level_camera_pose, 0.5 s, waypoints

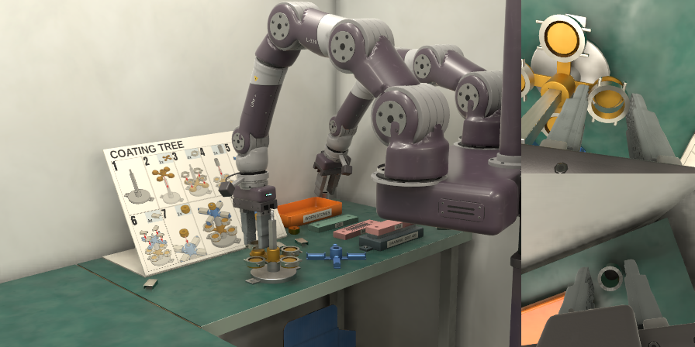R 179 472 2015, -20 91 36, 87 0 50, 34. L -19 451 1462, 4 100 -4, -64 6 76, 40. Base. Camera 519, -1 20 98, 100 3 0
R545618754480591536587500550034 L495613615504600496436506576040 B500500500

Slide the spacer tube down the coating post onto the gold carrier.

R545622754479591536586500551000 L495616615504600496436505576000
